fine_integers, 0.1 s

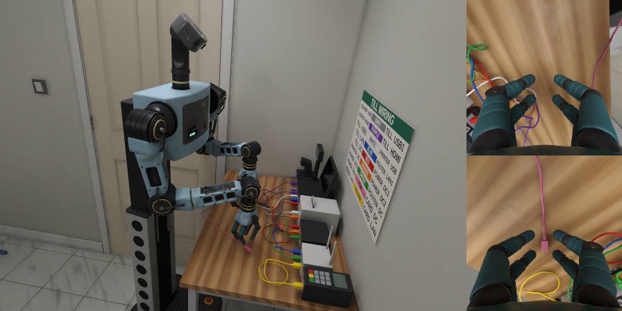R 356 -47 54, 0 0 -100, 47 88 0, 27, tips 18 -22 131, 19 21 131, -19 21 131, -19 -21 131. L 278 193 94, 0 0 -100, -99 16 0, 27, tips 19 22 131, 19 -21 131, -19 -22 131, -19 21 131. Base. Camera 593 -903 798, -31 86 -41, 93 36 6
35612,-4710,5376,7649,30448,56,2669,1847,-2161,13106,1857,2128,13078,-1857,2140,13110,-1857,-2138,13117,27769,19266,9369,-20375,23878,-17,2713,1881,2201,13103,1857,-2132,13094,-1857,-2161,13057,-1857,2132,13096,0,0,0

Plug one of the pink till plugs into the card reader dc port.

35564,-4826,4432,7644,30448,48,2706,1848,-2200,13102,1857,2135,13073,-1857,2115,13102,-1857,-2201,13111,27761,19260,9364,-20378,23886,-26,2749,1885,2245,13110,1857,-2164,13102,-1857,-2167,13052,-1857,2130,13102,0,0,-1
